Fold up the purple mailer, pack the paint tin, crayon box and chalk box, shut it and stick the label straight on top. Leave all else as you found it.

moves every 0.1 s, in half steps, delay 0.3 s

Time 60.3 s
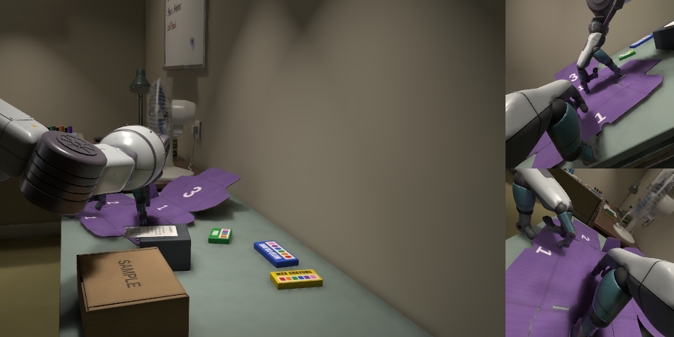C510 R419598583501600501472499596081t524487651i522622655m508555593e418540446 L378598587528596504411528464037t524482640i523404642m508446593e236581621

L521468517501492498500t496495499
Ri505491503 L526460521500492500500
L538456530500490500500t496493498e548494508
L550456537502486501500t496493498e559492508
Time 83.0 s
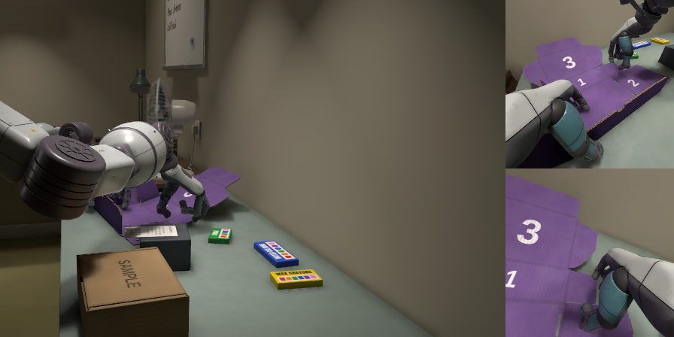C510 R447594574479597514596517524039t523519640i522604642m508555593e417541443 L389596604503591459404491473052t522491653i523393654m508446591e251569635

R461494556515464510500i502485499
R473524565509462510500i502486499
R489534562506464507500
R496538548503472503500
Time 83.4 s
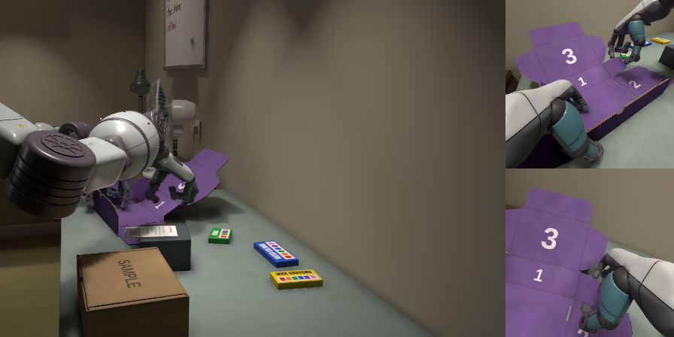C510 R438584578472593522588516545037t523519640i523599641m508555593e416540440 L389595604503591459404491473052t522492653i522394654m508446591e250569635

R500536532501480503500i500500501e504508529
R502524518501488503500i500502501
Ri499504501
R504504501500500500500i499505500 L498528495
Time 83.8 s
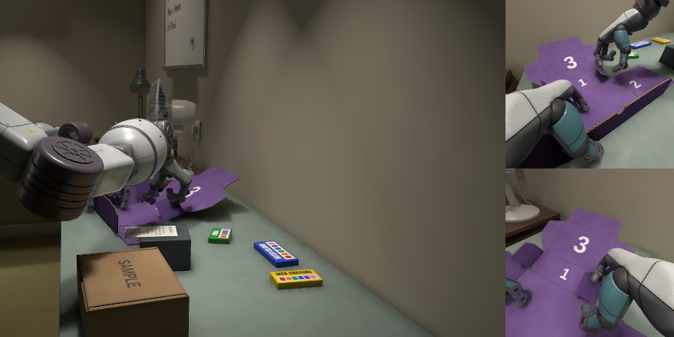C510 R434591589464592517575517564032t523519640i524589640m508555593e417543449 L389596604503591459404491473052t522492653i522395654m508446591e250569635

R504504501i499506500
R503502499i499505500
R503488486500500496500i499504501
R503468469500498489500i499503501
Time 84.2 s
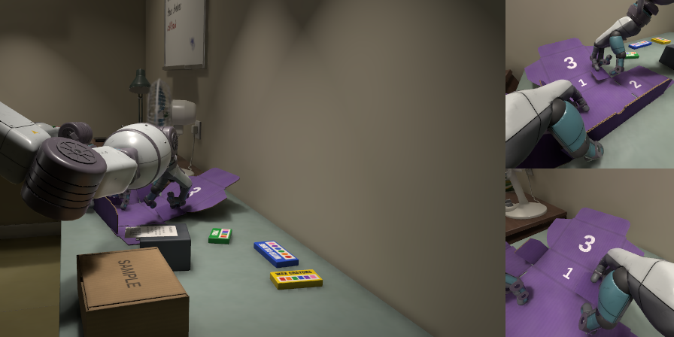C510 R434592590463591517572517567034t523519640i524592641m508555593e417543449 L389596604503591459404491473052t522492653i522394654m508446591e251569635

R489446457500498483500
R469430454502498479500i500501500
R449426459504498480500i500499499
R437434458504498480500e499466448
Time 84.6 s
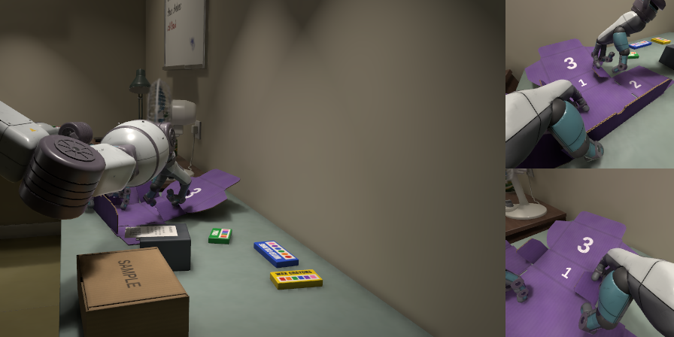C510 R434587586468593517573513567036t523520640i523597642m508555593e417539442 L389596604503591459404491473052t522492653i522395654m508446591e250569635

R434460444504494480500i500499500e490464432
R441488426504490478500e479460410
R450518414504490478500
R460542416505490482500
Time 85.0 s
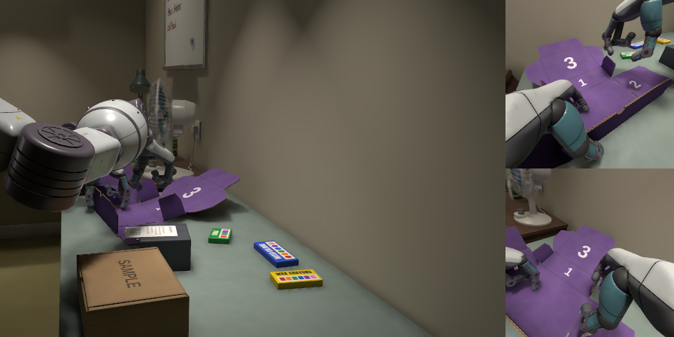C510 R423572576484597519573498568036t523519640i523597641m508555593e416532429 L389596604503591459404491473052t522492653i522395654m508446591e251569635

R483568440504494489500
R509586471504496495500
R544572515499498502500
R568540552495500507500e518534554
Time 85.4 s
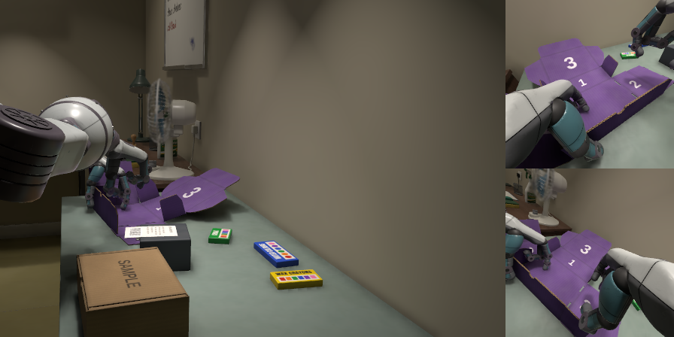C510 R414577558498597523567484572036t523519640i523597642m508555593e409525410 L389595604503591459404491473052t522492653i522394654m508446591e251569635

R555516584492502510500e530546589
R527510601487500510500e532554611
R496516604485500511500t500501500e526558622
R474522595487500512500e517554616
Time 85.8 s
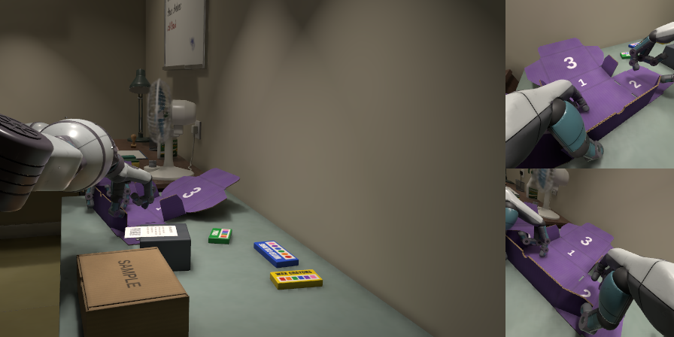C510 R423589563496597522567486573036t523519640i523596642m508555593e412532419 L389595604503591459404491473051t522492653i522394654m508446591e251569635

R457518567491500507500e507540580
R455510534
R470504512500502500500
hold
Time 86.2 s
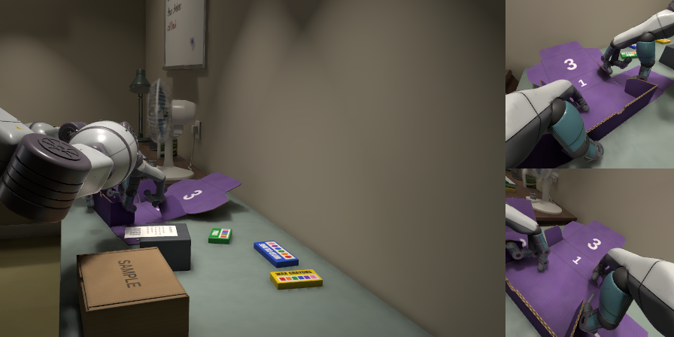C510 R420592583487598513567499574035t522520640i523596642m508555593e415543441 L389596604503591459404491473052t522492653i522395654m508446591e251569635

Rt501500501
hold
hold
R513486505500492496500t501499500
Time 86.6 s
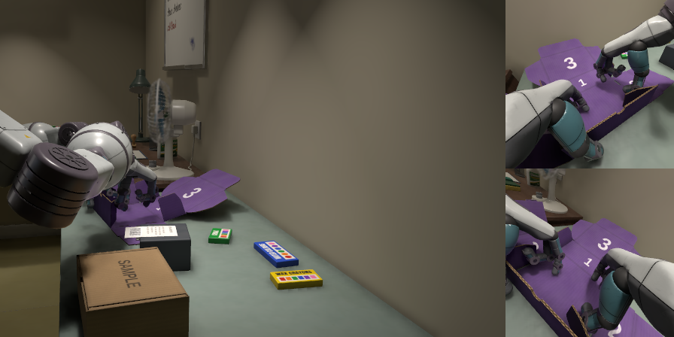C510 R414592585487599512568500574035t522520640i523596642m508555593e415545443 L389595604503591459404491473052t522492653i522394654m508446591e251569635

R523466507501486492500
R530448501502478488500
R530440490505472487500
R526438482505468487500
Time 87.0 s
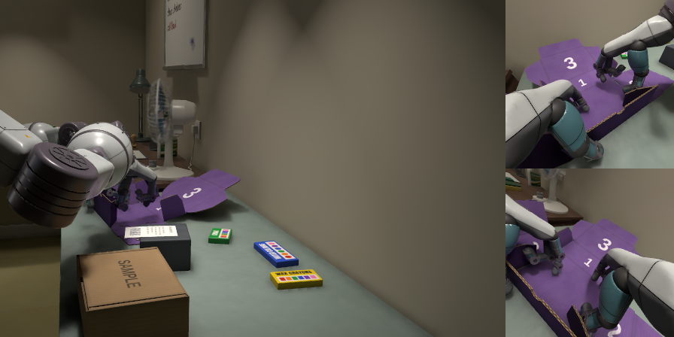C510 R416590585489599512565498576035t523520641i523596642m508555593e416543443 L389595604503591459404491473052t522492653i522394654m508446591e251569635

R525444473508468486500
R533460455510468487500
R541476432510470485500e491430406
R548490416512474485500
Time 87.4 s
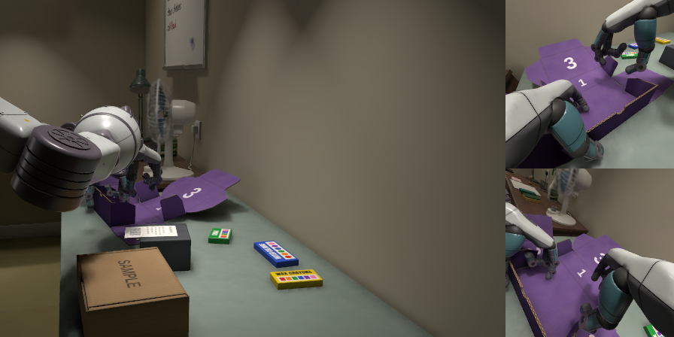C510 R421577583497599513547490588036t523519640i523596642m508555593e419533436 L389595604503591459404491473052t522492653i522394654m508446591e251569635

R551500408512476485500
R552512404511476487500
R549522407511476487500
R542540426511478489500
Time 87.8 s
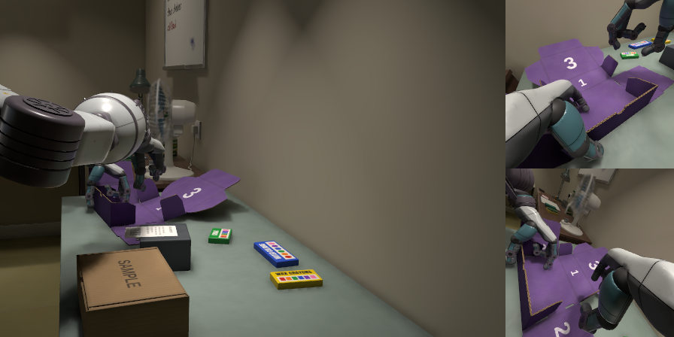C510 R430572568505598521525478594036t523519640i523596642m508555593e415518415 L389596604503591459404491473052t522492653i522394654m508446591e251569635

R533558442507482492500
R527568457505484493500
R521574467504486495500
R513574477501490496500
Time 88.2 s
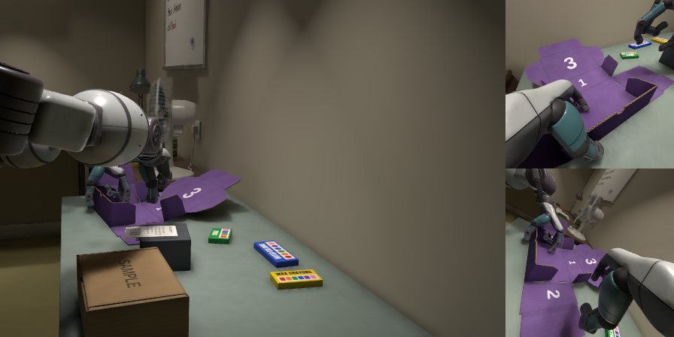C510 R439577551509595531506469595036t523519640i523596642m508555593e410507401 L389595604503591459404491473052t522492653i522394654m508446591e251569635

R508564490
R504544500500498500500
R501522503
R502508501
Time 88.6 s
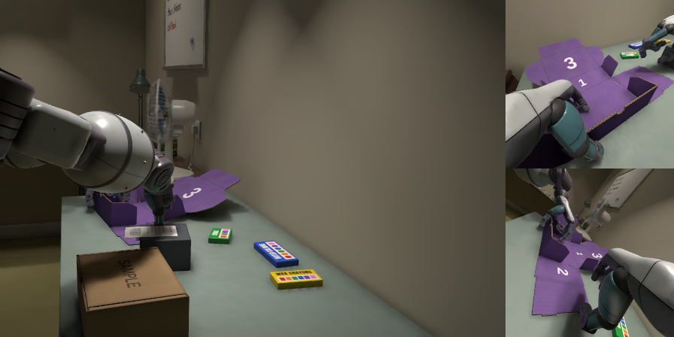C510 R442591544510593534496466594036t523519640i523596642m508555593e408511401 L389595604503591459404491473052t522492653i522394654m508446591e251569635

hold
hold
hold
hold
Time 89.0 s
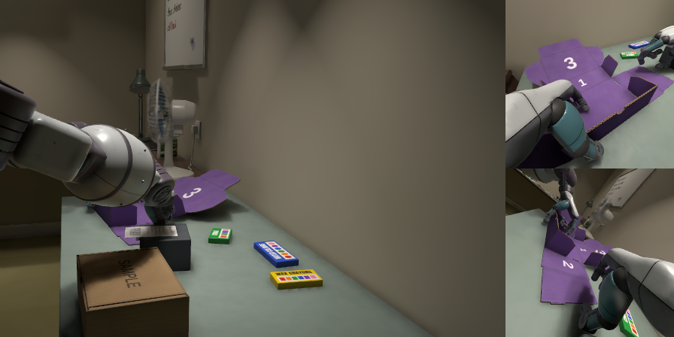C510 R442595544509593535496465594036t523519640i523596642m508555593e408513401 L389595604503591459404491473052t522492653i522394654m508446591e251569635

hold
hold
R501508503
R501510503
R502510501
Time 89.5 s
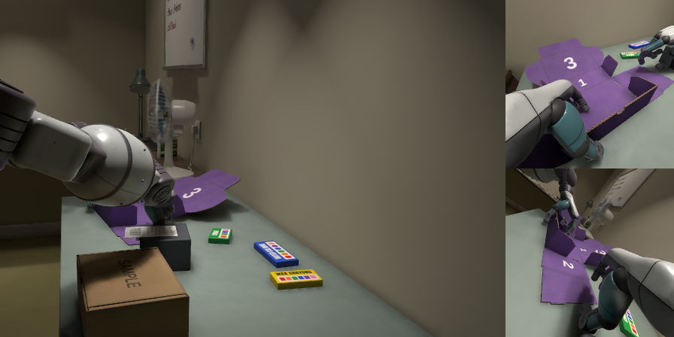C510 R442595544509593535496466594036t523519640i523596642m508555593e408513401 L389595604503591459404491473052t522492653i522394654m508446591e251569635

R504508501
R504510501
R503510503
R501510503
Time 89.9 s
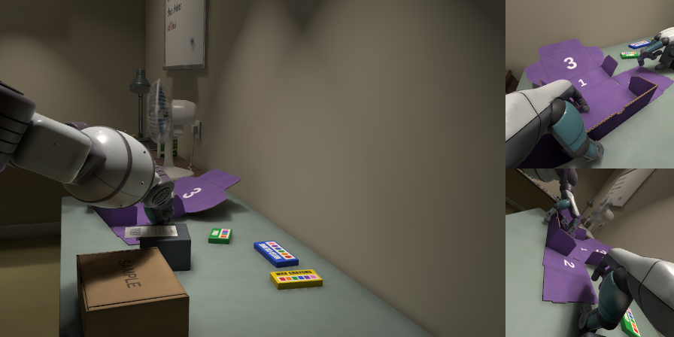C510 R442596544509593535496466594036t523519640i523596642m508555593e408514401 L389595604503591459404491473052t522492653i522394654m508446591e251569635

R502510501
R504510501
R503502503t499500500
hold
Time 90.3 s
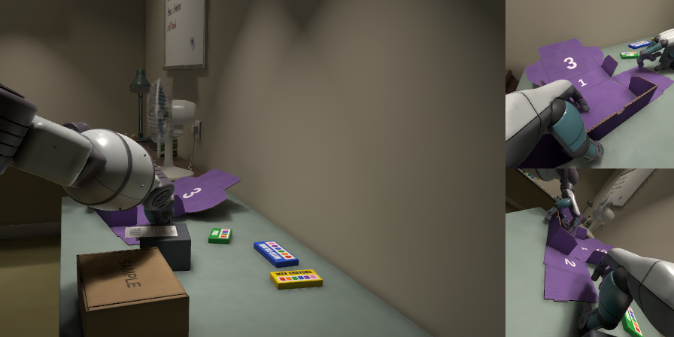C510 R442598544509593535496466594035t523520640i523596642m508555593e408515402 L389595604503591459404491473052t522492653i522394654m508446591e251569635

hold
hold
hold
hold
hold
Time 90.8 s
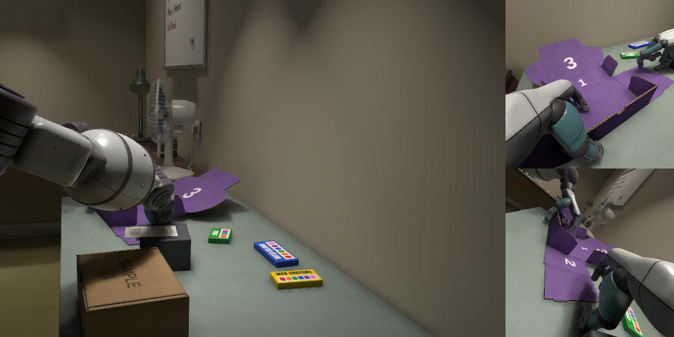C510 R442598545509593535496466594035t523520640i523596642m508555593e408515402 L389595604503591459404491473052t522492653i522394654m508446591e251569635

R500504504
R499504508
R498504510
R498504510
R496502511
R496504509t501500500
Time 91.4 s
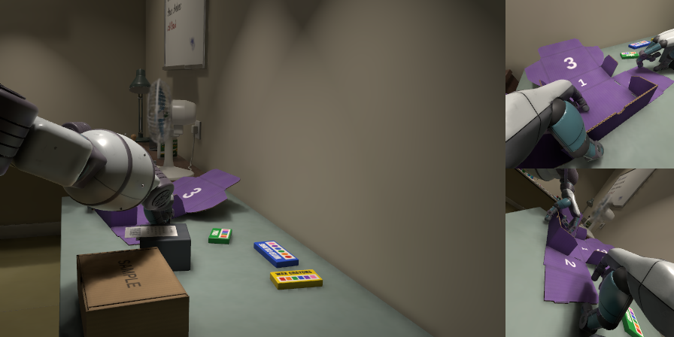C510 R441598546509593535496466594035t523520640i523596642m508555593e408515402 L389595604503591459404491473052t522492653i522394654m508446591e251569635

R498504510
R498504510
R496504511
R504504501
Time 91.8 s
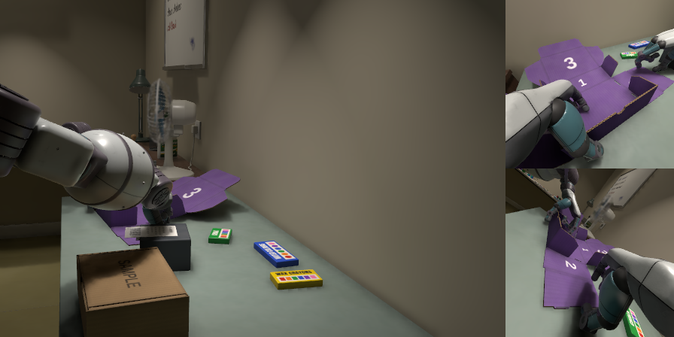C510 R440598547510593534496466594036t522519640i523596642m508555593e409515403 L389595604503591459404491473052t522492653i522394654m508446591e251569635

hold
Rt502502499
Rt502501499
hold
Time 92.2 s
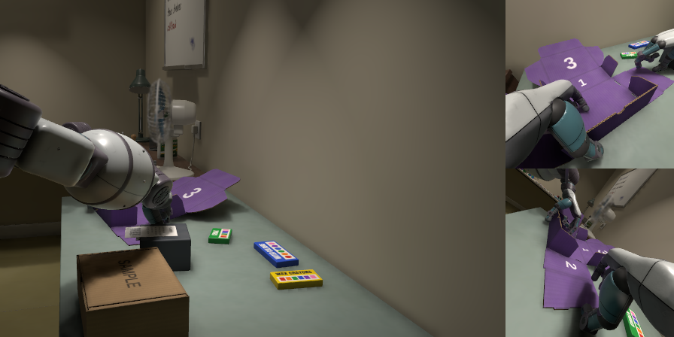C510 R441598547509593534496466594036t523519640i523596642m508555593e409516403 L389595604503591459404491473052t522492653i522394654m508446591e251569635

hold
R498498506
R495490509499502502500t502502499
R495480509t502502499
R496470511
R493458517t504503499
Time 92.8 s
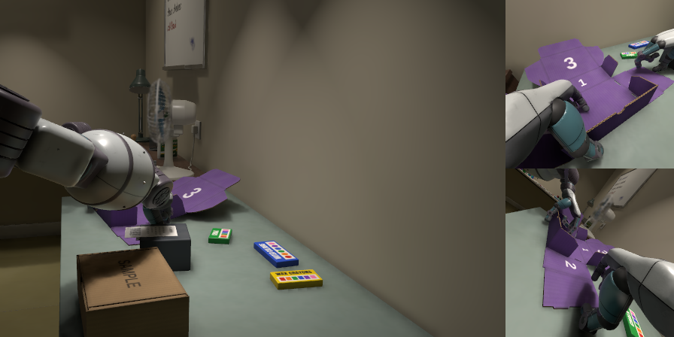C510 R440597547510593534496466594036t522519640i523596642m508555593e409515403 L389595604503591459404491473052t522492653i522395654m508446591e251569635

R491448524501500503500
R485438533t505503499
R480432541
R472426556
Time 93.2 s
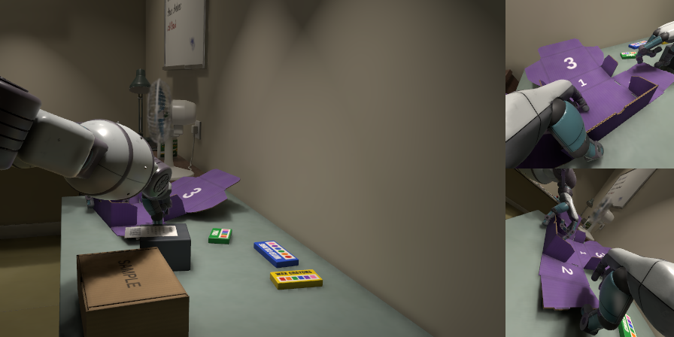C510 R439589549509594534496466594036t521519640i523596642m508555593e409512403 L389595604503591459404491473052t522492653i522395654m508446591e251569635

R465426568
R462436575500504504500
R463450578502510507500
R471468570502520511500t501500500e519534550
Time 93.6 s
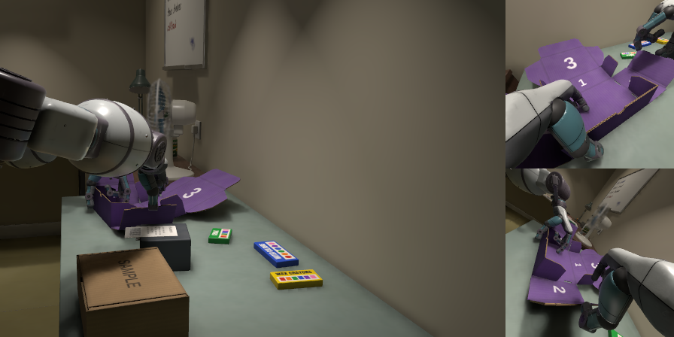C510 R434574558509594534496466594034t524521639i523596642m508555593e412512407 L389595604503591459404491473052t522492653i522394654m508446591e250569635

R479480559502528518500t500499500
R492492542503532520500
R504502529502532522500
R509506521502532522500t499499501
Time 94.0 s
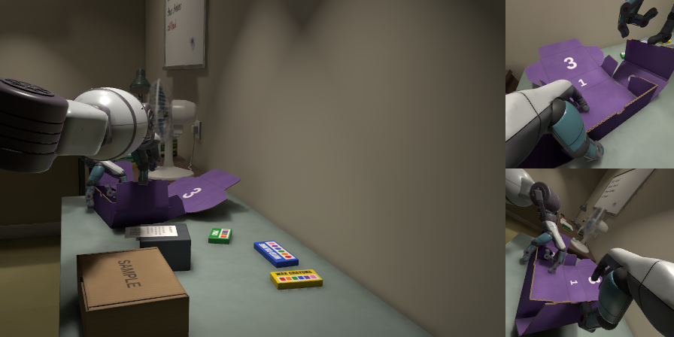C510 R426564572507594533509466594034t525521639i523596642m508555593e416519417 L389595604503591459404491473052t522492653i522394654m508446591e251569635

R510506519502530522500
R510508519502530522500
R510510519502532522500t499500500
R504516517505530521500
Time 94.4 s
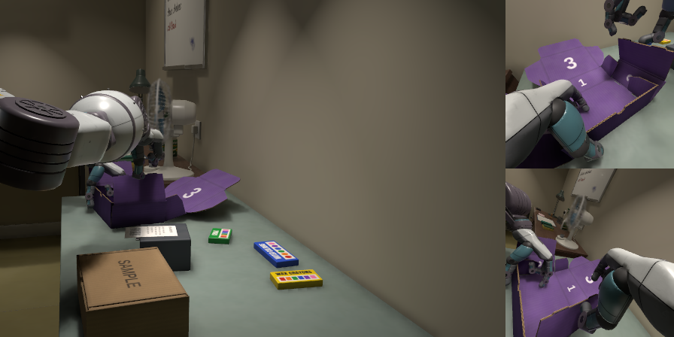C510 R426563578499594534536469588035t524520640i523596642m508555593e416526422 L389595604503591459404491473052t522492653i522394654m508446591e251569635

R502520516507530520500
R500522517510530519500
R497526518512530520500t500501500e482544512
R495534519512530520500
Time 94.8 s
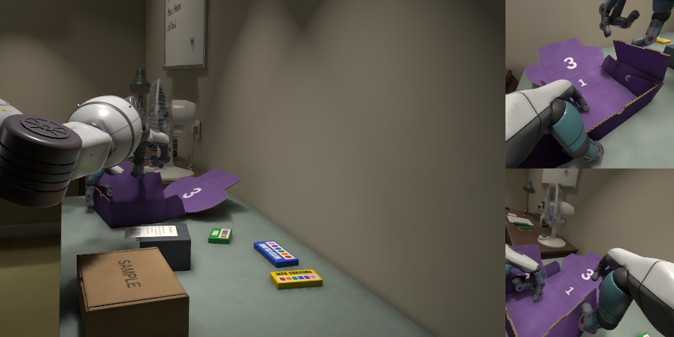C510 R427565582491592537559475577036t523519640i523596642m508555593e414534426 L389595604503591459404491473052t522492653i522394654m508446591e251569635

R492542521512528520500
R489550524511524517500
R489552524508518512500
R493536517504510506500t500499500
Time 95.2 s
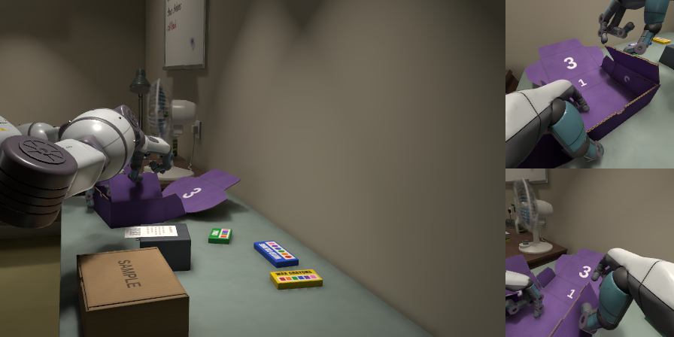C510 R425570586487587547578479559035t523520640i523596642m508555593e410545429 L389595604503591459404491473052t522492653i522394654m508446591e251569635

R499518508
hold
hold
R504502500498500499500t500498501
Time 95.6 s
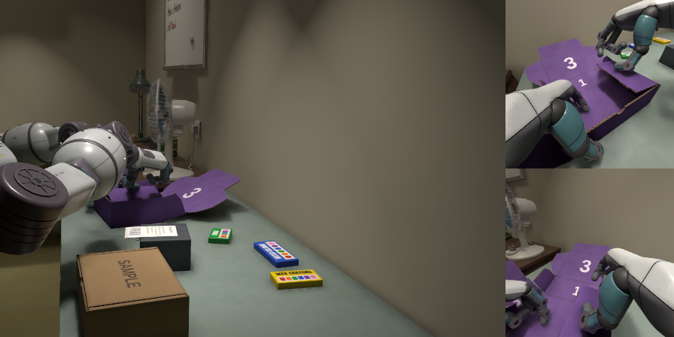C510 R423577589486583553585483549034t523521639i523596642m508555593e406553432 L389595604503591459404491473052t522492653i522394654m508446591e251569635

R514492486494500498500t500493507i499504506
R524480466490502494500t498490511i498507512
R536472441481502493500t497489513i499508511e523438462
R543472422478500491500i500509506e525420447
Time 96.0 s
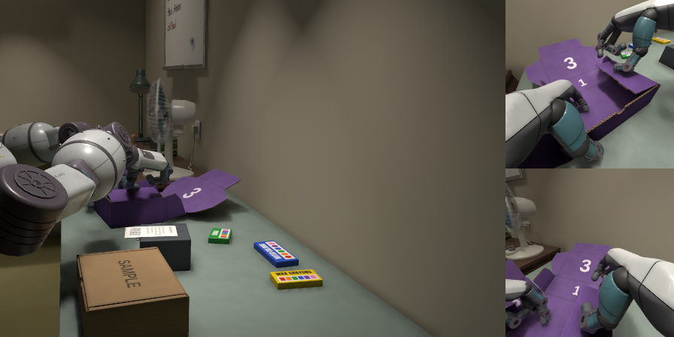C510 R423577589486584553585483549035t524520640i523596642m508555593e406551431 L389595604503591459404491473052t522492653i522394654m508446591e251569635

R549480412477496493500t498491504i500510502
R550492410477492498500t500491501i500511501
R559496415481490504500t500487499i500511500
R565504431487490512500t501487499i500510500
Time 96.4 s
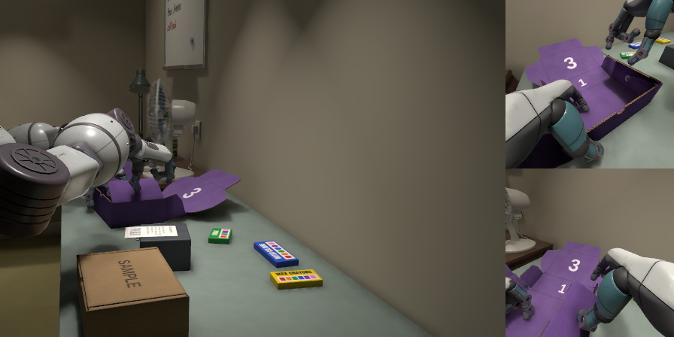C510 R431571574492591541585484551052t521509654i521608654m508555593e410537421 L389595604503591459404491473052t522492653i522394654m508446591e251569635

R569512467498490523500t500487499i500510499
R569518503508490529500t500490498i500508498
R570522523513492533500
R569524527515492534500
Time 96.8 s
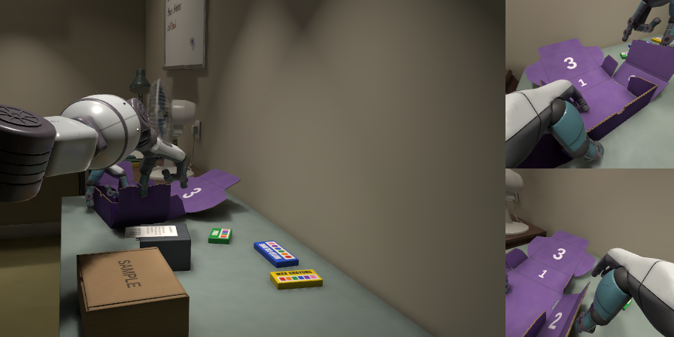C510 R443571557485594530581495558075t521494653i521623655m508555593e411523411 L389595604503591459404491473052t522492653i522394654m508446591e251569635

R569524527515492534500
R570528525515494534500
R570528525516494532500
R565528525516492532500
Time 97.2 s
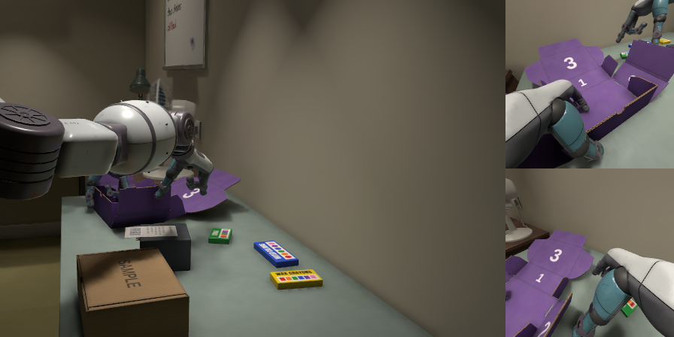C510 R456574562460585536576509564083t521486652i521625654m508555593e414529420 L389595604503591459404491473052t522492653i522394654m508446591e251569635

R553524523513494527500
R540520518508496518500
R522514509503498510500
R509506504501500503500
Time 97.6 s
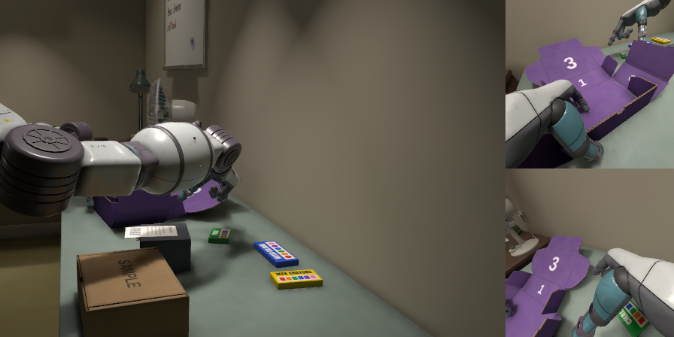C510 R469578567439568541568519570083t521486652i521625654m508555593e416539436 L389595604503591459404491473052t522492653i522394654m508446591e251569635

hold
hold
hold
hold
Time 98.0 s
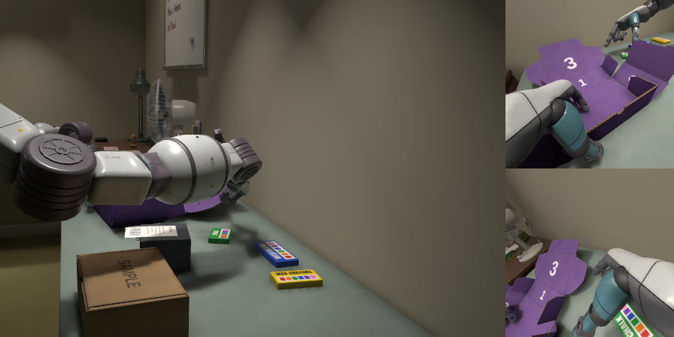C510 R472580569434562542566521572083t521486652i521625654m508555593e416541441 L389596604503591459404491473052t522492653i522394654m508446591e251569635

Ri501505499m500500503
Ri504505499m499503521
Ri506504499m498520546
Ri507501500m498558555
Rm499571539
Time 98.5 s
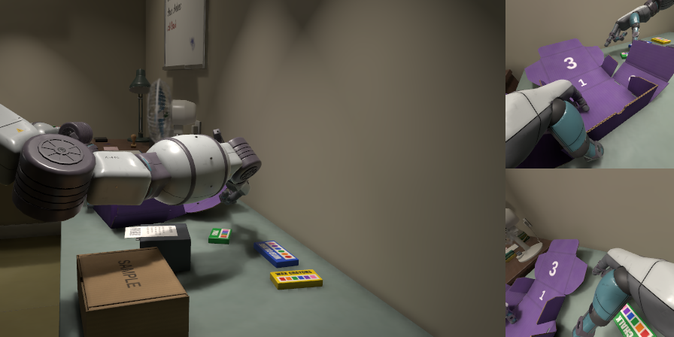C510 R472580569434563542566521572084t521486652i522627654m508554595e416541440 L389595604503591459404491473052t522492653i522394654m508446591e251569635

hold
Rm500526501
Rm500508499
Rm500503500
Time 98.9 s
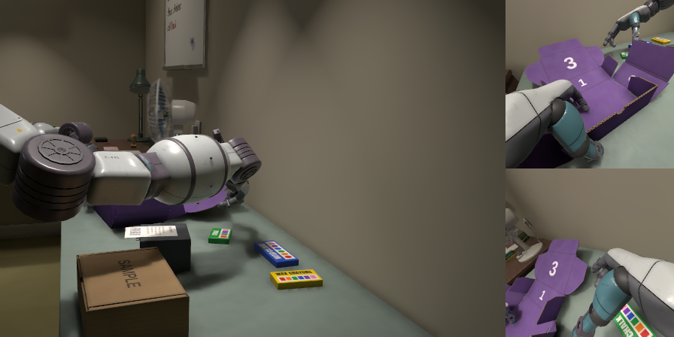C510 R472580569434563542566521572115t521486652i529629653m506615655e416541440 L389595604503591459404491473052t522492653i522394654m508446591e251569635

hold
hold
hold
hold
hold
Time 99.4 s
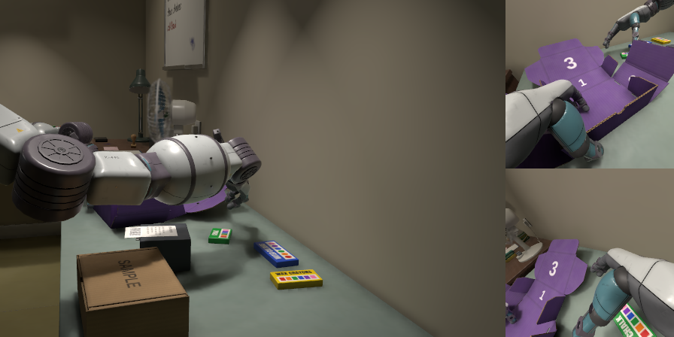C510 R472580569435563542566521572119t521486652i530629653m506630654e416541440 L389595604503591459404491473052t522492653i522394654m508446591e251569635

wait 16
R505506504499500502500
R506520511503500508500e504506519
R507536522507498516500
R503546536505498519500
R498540544506496517500
R484506535503494510500
R473470515501490503500
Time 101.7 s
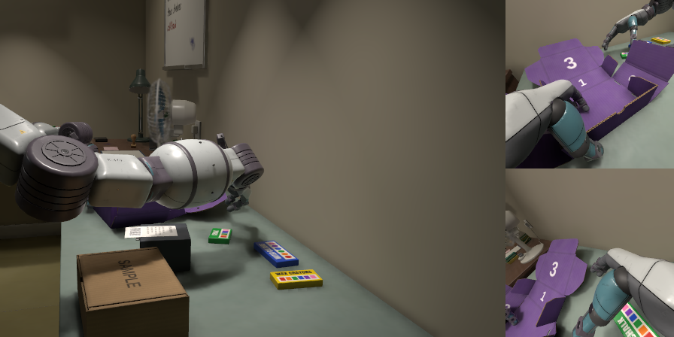C510 R472584572430556543564524573119t521486651i530629653m506630655e416544448 L389595604503591459404491473052t522492653i522394654m508446591e251569635

R467446496500486500500
R459446484500480500500
R441462479499476502500
R426486482499476504500e496494471
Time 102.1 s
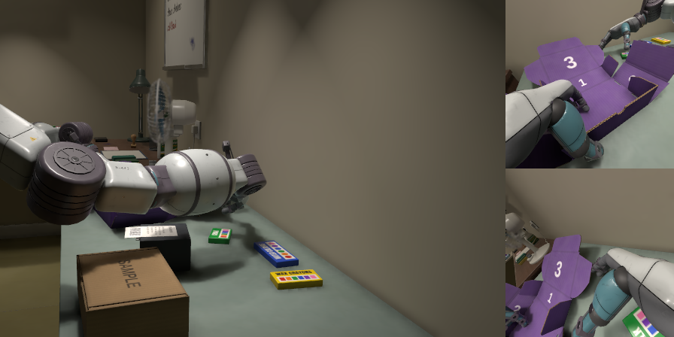C510 R468582577424551540558526577119t521486652i530630653m506630655e417545451 L389596604503591459404491473052t522492653i522395654m508446591e251569635

R425512490499484508500i501500500e491506473
R435526503498496510500e486514475
R443528508496508511500
R451514511495516513500
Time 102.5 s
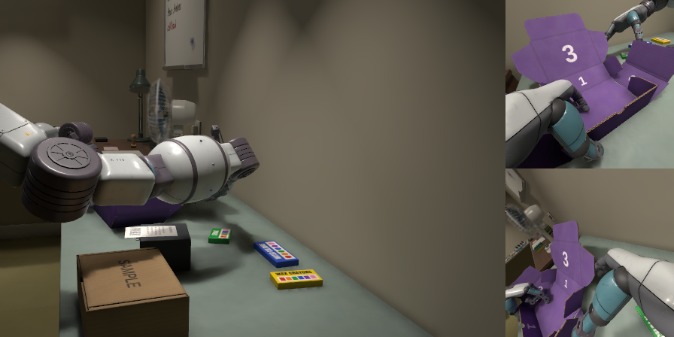C510 R453575572418550527545527585119t521486652i530630653m506630655e416543445 L389595604503591459404491473052t522492653i522394654m508446591e251569635

R453502510493524512500i500498500
R456494509492532510500i500496501
R458490507495536509500t501500500i500493502
R458492507498536506500i500491503
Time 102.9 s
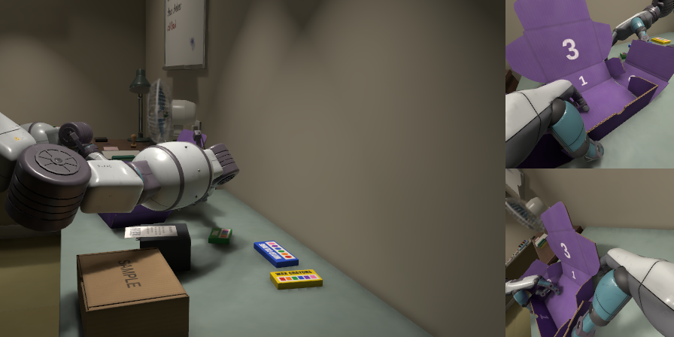C510 R441578573416545532549534581119t521486651i530632652m506630655e412545436 L389596604503591459404491473052t522492653i522395654m508446591e250569635

R460498510499536502500i500490503
R460502510501536498500i500489503
R462504509502534494500i500489503
R464504510504532491500i500490503
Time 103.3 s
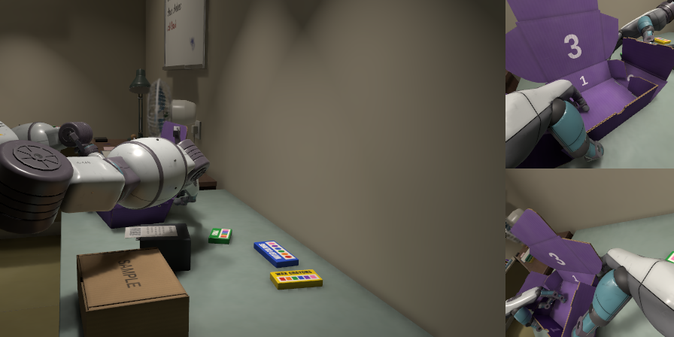C510 R433576575426543552567539564119t521486651i530628653m506630655e410540423 L389595604503591459404491473052t522492653i522395654m508446591e251569635

R466506510505528487500i499491502
R469510509507524481500i499492502e462550483
R477514508511520476500t500500499i499495501e444578489
R483520506513518473500e433588491
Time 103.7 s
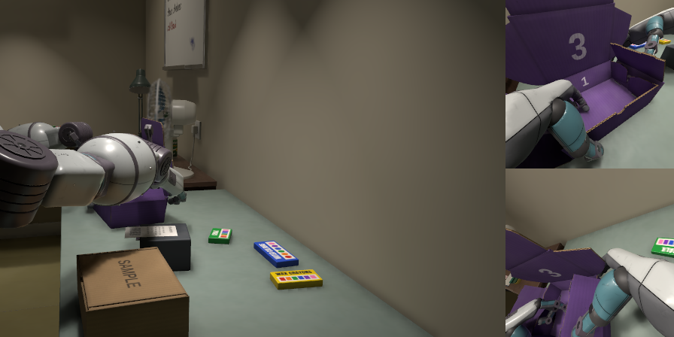C510 R426577577444546569583534545118t522486652i530621656m506630655e407537415 L389595604503591459404491473052t522492653i522395654m508446591e251569635

R488524504514514469500t498501499i500496500
R496528500516510465500t498504501
R505528498512516470500t496506502i500498500
R516522498506526479500t495506502
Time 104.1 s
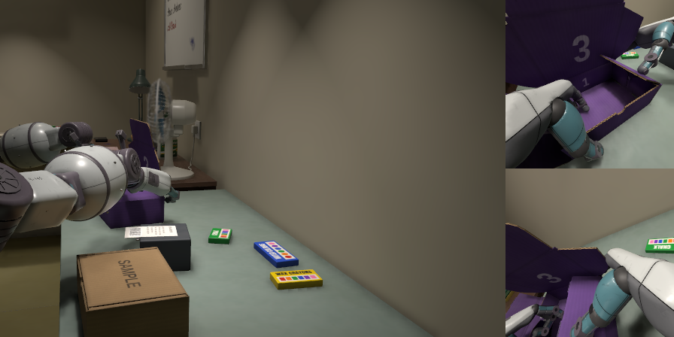C510 R422579579463548580593515534118t525487651i529619656m506630655e395553413 L389596604503591459404491473052t522492653i522395654m508446591e250569635

R523518496502534484500t492507501
R524518499501534486500t488508501e395602545 L500528496
R522518500501526487500t485509501i500501500e420574540
R516518502499516491500e451544526
